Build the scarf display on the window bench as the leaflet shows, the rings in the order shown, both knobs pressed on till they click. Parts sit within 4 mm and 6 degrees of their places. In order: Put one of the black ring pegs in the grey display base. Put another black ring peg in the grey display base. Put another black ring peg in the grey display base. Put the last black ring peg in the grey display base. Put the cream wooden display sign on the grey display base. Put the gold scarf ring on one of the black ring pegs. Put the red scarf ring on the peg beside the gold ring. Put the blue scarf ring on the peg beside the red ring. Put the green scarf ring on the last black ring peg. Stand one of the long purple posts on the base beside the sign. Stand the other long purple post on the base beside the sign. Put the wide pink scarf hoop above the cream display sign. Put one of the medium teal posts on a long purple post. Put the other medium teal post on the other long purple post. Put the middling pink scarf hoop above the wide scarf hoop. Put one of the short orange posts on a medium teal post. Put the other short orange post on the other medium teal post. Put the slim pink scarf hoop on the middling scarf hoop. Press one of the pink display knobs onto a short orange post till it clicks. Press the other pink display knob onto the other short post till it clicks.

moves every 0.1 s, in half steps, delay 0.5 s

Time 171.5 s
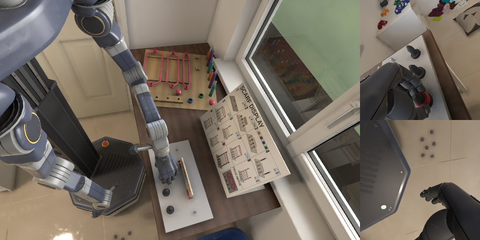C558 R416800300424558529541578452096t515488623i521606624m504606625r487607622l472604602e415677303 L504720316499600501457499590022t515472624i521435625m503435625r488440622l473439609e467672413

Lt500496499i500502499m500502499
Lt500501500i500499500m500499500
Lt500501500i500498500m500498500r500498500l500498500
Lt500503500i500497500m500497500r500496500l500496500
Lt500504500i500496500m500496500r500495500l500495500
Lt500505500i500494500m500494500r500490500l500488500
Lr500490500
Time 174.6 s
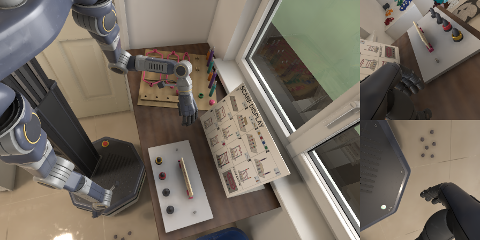C558 R416800300424558529541578452096t515488623i521606624m504606625r487607622l472604602e415677303 L525705383500600501467500594037t515479624i521427625m504427625r488426622l473424609e448673430

L528520593500504500500e526474534
Re500500494 L520534564e520484518
L507546529e510496501
L500534508
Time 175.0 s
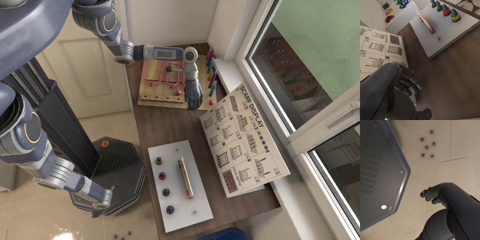C558 R416800300424558528541578452096t515488623i521606624m504606625r487607622l472604602e415677302 L532706406500600500470500595037t515479624i521427625m504427625r488426622l473424609e452668440

L498512499
hold
L498498499501502498500
hold
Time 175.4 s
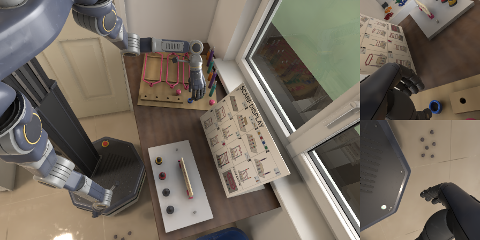C558 R416800300424558528541578452096t515488623i521606624m504606625r487607622l472604602e415677303 L537712423500600499472500596037t515479624i521427625m504427625r488426622l473424609e457662447

hold
hold
hold
hold
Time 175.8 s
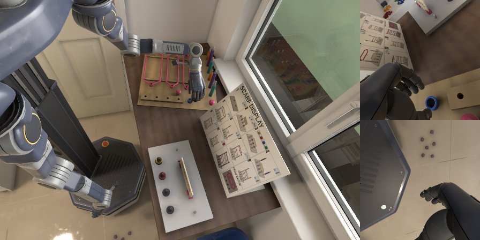C558 R416800300424558529541578452096t515488623i521606624m504606625r487607622l472604602e415677303 L537715423500600500473500596037t515479624i521427625m504427625r488426622l473424609e458663447

L497498497
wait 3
L498518499
L498538501
L498542501
L498536499
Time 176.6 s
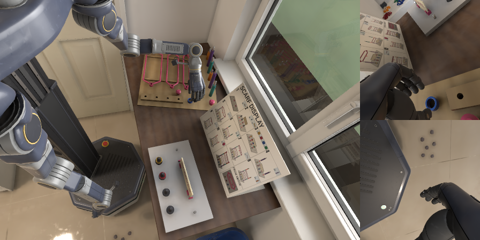C558 R416800300424558529541578452096t515488623i521606624m504606625r487607622l472604602e415677303 L537715423500600500473500596037t515479624i521427625m504427625r488426622l473424609e458663447

L499520498
L499504498502500501500
L498498499
Lt500496500i500504500m500504500r500505500l500503500
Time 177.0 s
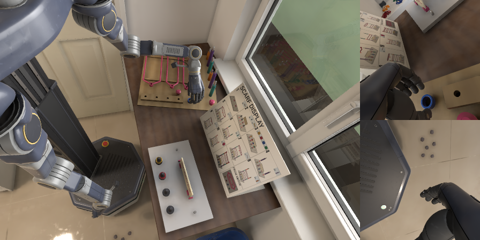C558 R416800300424558529541578452096t515488623i521606624m504606625r487607622l472604602e415677303 L537722424500600500473500596037t515479624i521427625m504427625r488426622l473424609e458664445

Li500505500l500504500
Lt500496500i500505500m500505500r500506500l500504500
Lt500496500i500505500m500505500r500506500l500504500
Li500505500m500505500r500506500l500505500
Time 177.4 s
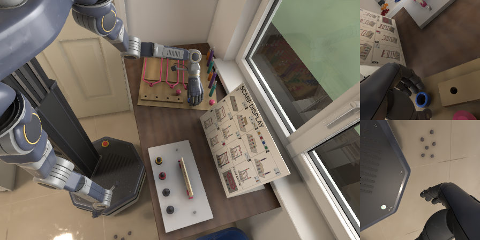C558 R416800300424558529541578452096t515488623i521606624m504606625r487607622l472604602e415677303 L537725423500600500473500596037t515479624i521427625m504427625r488426622l473424609e459664444

Lt500497500i500505500m500505500r500506500l500505500
Lt500501500i500500499m500502500r500506500l500505500
Lt501496499i500501499m500500499r500503500l500506500
Lt501490498i500503499m500500499
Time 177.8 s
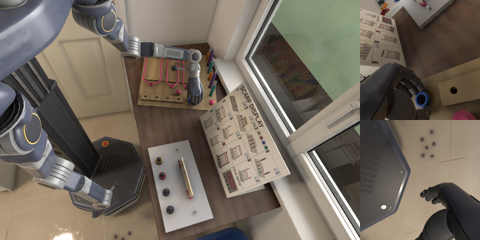C558 R416800300424558529541578452096t515488623i521606624m504606625r487607622l472604602e415677303 L537725423500600501473499596028t515475624i521433625m504432625r488432622l473428609e459664444

Lt501487497i500506499m500501499
L498498499t501490498m500503500
L498492499t500491498i499508498m500504499r500501500
L498486499m500505499l500501500
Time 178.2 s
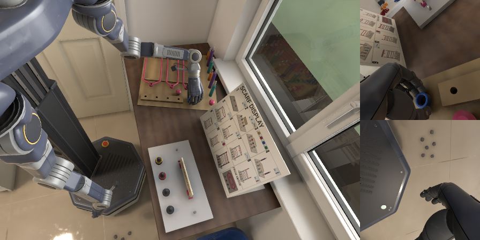C558 R416800300424558529541578452096t515488623i521606624m504606625r487607622l472604602e415677303 L537725423500600501473499596025t515475624i521435625m504436625r488440622l473435609e459664444

L498484499t500490497
L498484499
L498488499
hold
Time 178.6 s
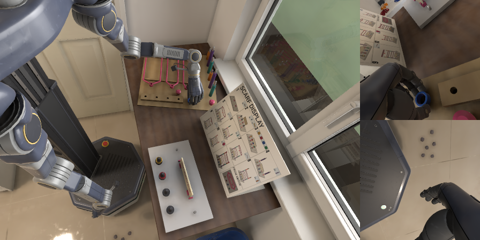C558 R416800300424558529541578452096t515488623i521606624m504606625r487607622l472604602e415677303 L537724423500600500473499596022t515472624i521435625m504435625r488440622l473438609e458664445

hold
hold
L495476486500498500500
L490454468500496500500
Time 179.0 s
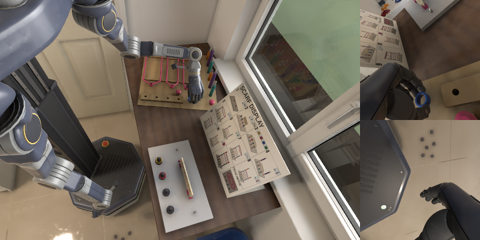C558 R416800300424558529541578452096t515488623i521606624m504606625r487607622l472604602e415677303 L537721424500600501473499596022t515472624i521436625m504435626r488441622l473439609e458664445

L483452441500496500500e482510491
L479462418500494500500e480516482
L477472404500492500500
L475478402498492501500
L476480400498494501500
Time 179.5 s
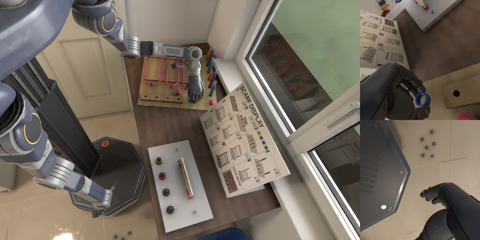C558 R416800300424558529541578452096t515488623i521606624m504606625r487607622l472604602e415677303 L537719422500600500473500596022t515472624i521436625m504435626r488441622l473439609e458664445

L476480400500494500500
L475480402500492500500e491514466
L475482402500492500500e496512470
L475482402500492500500e502510471
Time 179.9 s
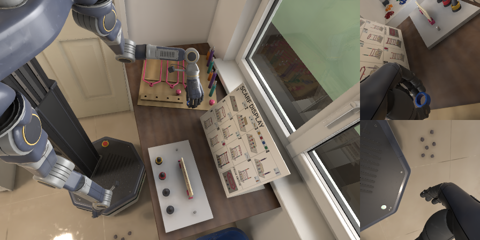C558 R416800300424558529541578452096t515488623i521606624m504606625r487607622l472604602e415677304 L532710403500600500467500594022t515472624i521436625m504435626r488441622l473439609e452669438

L473482401500492500500e507508473
L475484404498492499500e515504477
L475486404498492499500e526502482
Re499500504 L475486402500490500500e535498485
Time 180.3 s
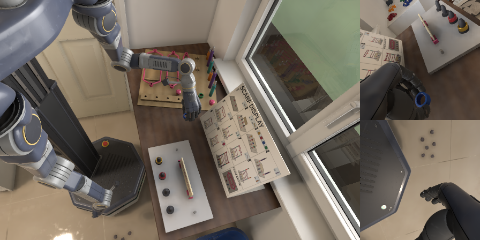C558 R416800300424558529541578452096t515488623i521606624m504606625r487607622l472604602e415677303 L528706384499600500463500593022t515472624i521436625m504435626r488441622l473439609e450672432

L475486402500490500500e546494484
L475488402498492499500e553490479
Re501500504 L475490402498492499500
L475492402500492500500
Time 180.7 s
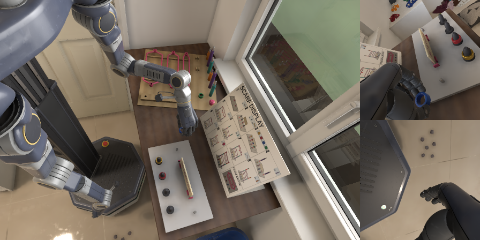C558 R416800300424558529541578452096t515488623i521606624m504606625r487607622l472604602e415677303 L523703362499600500457500590022t515472624i521436625m504435626r488441622l473439609e452673426

L475496402500492500500
L475498402498492499500
L475502404498492499500
L477516409498492499500
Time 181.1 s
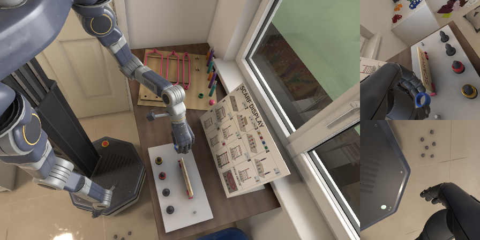C558 R416800300424558529541578452096t515488623i521606624m504606625r487607622l472604602e415677302 L517700339499600500451500587022t515472624i521436625m504435626r488441622l473439609e463672422

L479528418498494499500
L487540451500496500500e513490462
L496546484e499500487
L500530500498498499500e494504500
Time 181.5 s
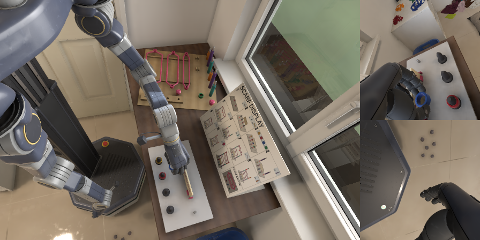C558 R416800300424558529541578452096t515488623i521606624m504606625r487607622l472604602e415677303 L512699314499600500445499584022t515472624i521436625m504435626r488441622l473439609e480667407

L499510504t500491498i500508498m500505498
hold
hold
hold
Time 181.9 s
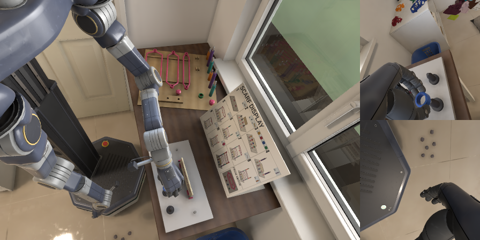C558 R416800300424558529541578452096t515488623i521606624m504606625r487607622l472604602e415677303 L508706299499600500442499582022t515472624i521436625m504435626r488441622l473439609e483665398

hold
L499500504
hold
hold
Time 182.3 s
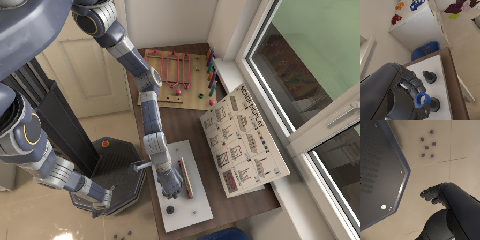C558 R416800300424558529541578452096t515488623i521606624m504606625r487607622l472604602e415677303 L508709299499600499442500581022t514473624i521436625m504436625r488441622l473439609e482665399

hold
L502506501502500499500
L506516500
L504522499
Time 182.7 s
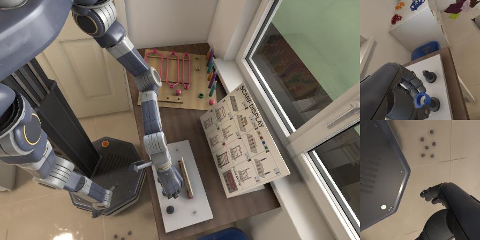C558 R416800300424558529541578452096t515488623i521606624m504606625r487607622l472604602e415677303 L508709299499600499442500581022t514473624i521437625m504436625r488441622l473439609e482665399

L500524500
L498526501
L498524501
L499520502
L499516502
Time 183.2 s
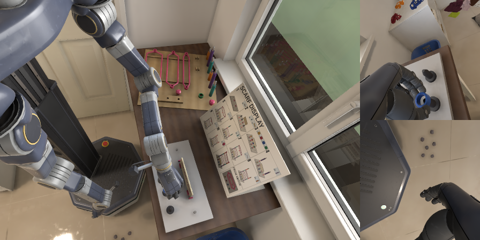C558 R416800300424558529541578452096t515488623i521606624m504606625r487607622l472604602e415677303 L509711299499600500442499581022t514473624i521437625m504436625r488441622l473439609e482665398

L498512501
L498508501
hold
hold
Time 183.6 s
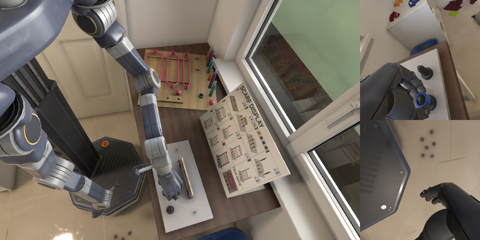C558 R416800300424558529541578452096t515488623i521606624m504606625r487607622l472604602e415677303 L509717299499600500442499581022t514473624i521437625m504436625r488441622l473439609e481666398

L499500502502500501500t501492498i499505498m500502499
Lt500497500i500502500m500501500
Lt500501500i500499500m500499500r500499500l500499500
Lt500502500i500498500m500498500r500497500l500497500
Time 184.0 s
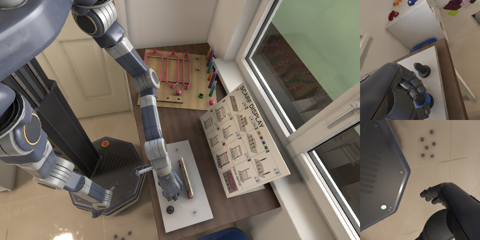C558 R416800300424558529541578452096t515488623i521606624m504606625r487607622l472604602e415677303 L509720299499600500442500581022t514473624i521437625m504436625r488441622l473439609e480666398

Lt500503500i500497500m500496500r500496500l500496500
Lt500504500i500496500m500495500r500495500l500495500
Lt500504500i500493500m500494500r500488500l500488500
Lt501503500r500490500l500490500
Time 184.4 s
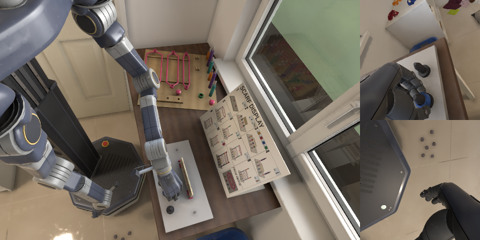C558 R416800300424558529541578452096t515488623i521606624m504606625r487607622l472604602e415677303 L509720299499600501442499581023t514474624i521436625m504436625r488441622l473439609e481666398

Lt501501500
hold
L498494499
L498472499
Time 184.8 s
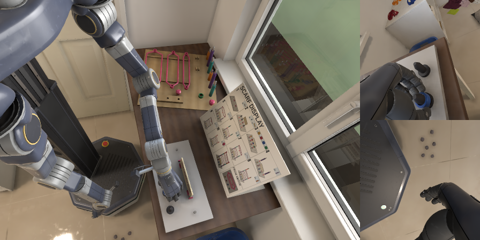C558 R416800300424558529541578452096t515488623i521606624m504606625r487607622l472604602e415677303 L509720299499600501442499581031t514478624i521432625m504431625r488436622l473434609e481666398

L499448504500498500500m500499500r500499500l499499500
L500436521500492500500
L501438542500484500500e495506526
L503458571500474500500t500501500e471520544
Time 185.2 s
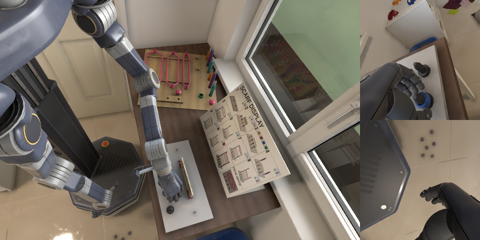C558 R416800300424558529541578452096t515488623i521606624m504606625r487607622l472604602e415677303 L509719299499600501442499581037t515479624i521427625m504428625r488427622l473425609e481666398

L505480597500468500500e440532554
L506492605500466500500
L506498605502464501500
L505502603502464501500
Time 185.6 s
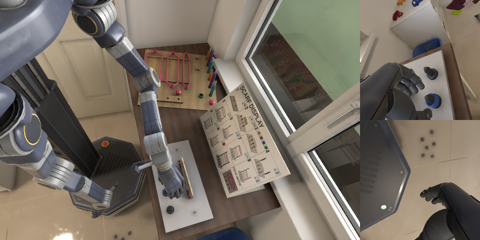C558 R416800300424558529541578452096t515488623i521606624m504606625r487607622l472604602e415677303 L509708302499600501438499578037t515479624i521427625m504427625r488426622l472424609e481666399

L506502599502464499500
L505500595502464499500
L506500593502464501500
L508502593502464501500
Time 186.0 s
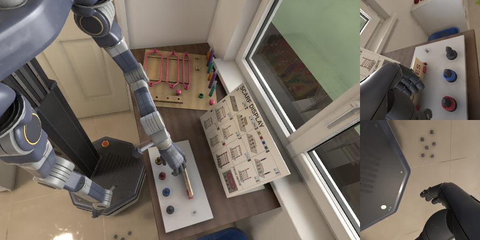C558 R416800300424558529541578452096t515488623i521606624m504606625r487607622l472604602e415677303 L511704323499600500421500561038t515480624i521427625m504427625r488426622l472424609e468672410

L508502593502464499500e416484452
L510502592502462499500e437484458
L512500591500462500500
L515500589500464500500
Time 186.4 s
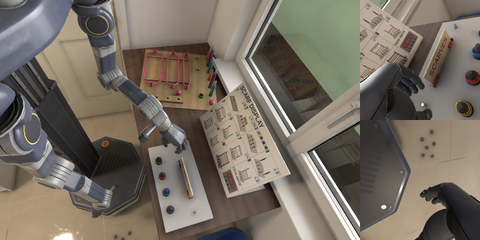C558 R415800300424558529541578452096t515488623i521606624m504606625r487607622l472604602e415677303 L513704344499600500407500537038t515480624i521427625m504427625r488426622l472424609e440677409

L517500588502464501500
L520502586502464501500
L524502585501464498500
L528500587501464498500
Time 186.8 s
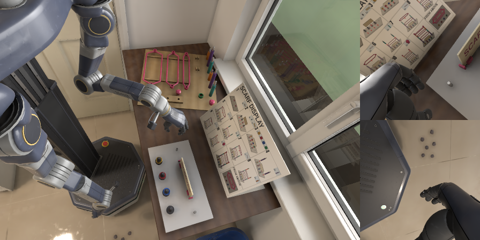C558 R416800300424558529541578452096t515488623i521606624m504606625r487607622l472604602e415677304 L515704365500600500400500509038t515480624i521427625m504427625r488426622l472424609e421674399

L532500586502464501500
L539502583502464501500
L544502583500464500500
L551502580500464500500
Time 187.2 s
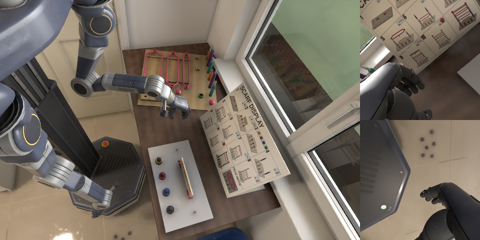C558 R416800300424558529541578452096t515488623i521606624m504606625r487607622l472604602e415677304 L519705384499600500402499481038t515480624i521427625m504427625r488426622l472424609e419673396

L559502579500464500500
L564502578500464500500
L566504576502464499500
L567514572502466499500e581482562
